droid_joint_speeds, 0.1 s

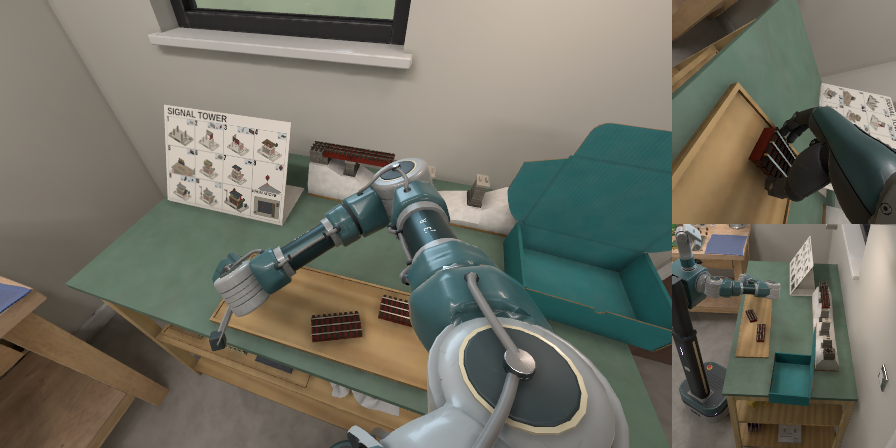R joints 73 45 -103 116 19 -76 56, 525 -135 31, 21 -45 -87, 91 41 1, 58, tips 15 11 124, 23 85 125, 7 83 125, -10 41 66, -22 39 59. Torso joints 726. Base. Head -42 46. Camera 113 -58 609, 52 -46 -72, -67 -74 0

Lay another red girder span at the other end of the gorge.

[0.00, 0.00, 0.00, 0.00, 0.00, 0.00, 0.00, 0.48, 0.000, 0.009, 0.000, -0.001, -0.011, 0.000, 0.000, -0.016, 0.000, 0.000, 0.000, 0.000, 0.000, 0.000, 0.000, 0.000, 0.000, 0.000, 0.00, 0.00, 0.00]
